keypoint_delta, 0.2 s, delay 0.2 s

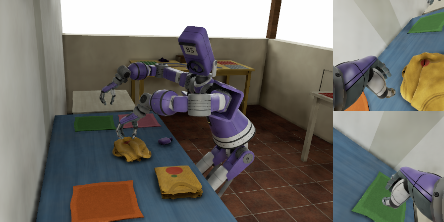R -348 592 1837, 0 100 0, -96 0 -26, 24, tips 15 28 124, 21 66 126, 4 66 125, -13 67 122. L -165 615 1380, 0 100 -1, 99 0 -15, 36, tips 15 -22 125, 21 -72 125, 4 -72 125, -13 -73 122. Base. Camera 1560, 1 32 95, 100 -5 0

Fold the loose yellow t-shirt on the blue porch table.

R500500500t500500500i500500499m500500500r500500500 L498508487492499488508499512t500500500i500500500m500500500r500500500
